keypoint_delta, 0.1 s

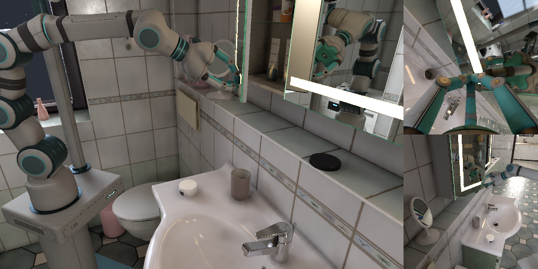R 94 181 778, 81 54 24, 51 -42 -75, 0, tips 0 -9 178, 8 5 179, -9 5 178. Camera 1500, -1 41 91, 100 2 0

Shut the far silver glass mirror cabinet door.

R542501495500498506500498506t500503498i494498497m504499498
